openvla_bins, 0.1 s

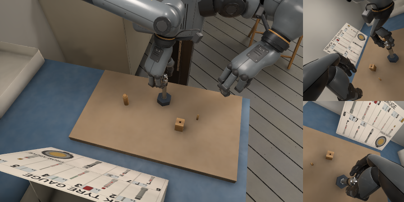R 46 -76 755, 25 35 90, -62 78 -13, 28, tips 17 25 124, 26 69 124, 6 69 125, -13 40 67. L 228 -45 627, -1 60 80, 85 -41 32, 44, tips 17 -16 124, 26 -77 125, 6 -77 125, -13 -40 67. Camera 726, -3 -58 -81

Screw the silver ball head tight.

128 128 128 127 105 97 75 128 128 128 128 128 128 128 128 128 128 128 128 128 128 128 128 128 128 118 128 128 128 128 128 128 128 128 128 128 128 128
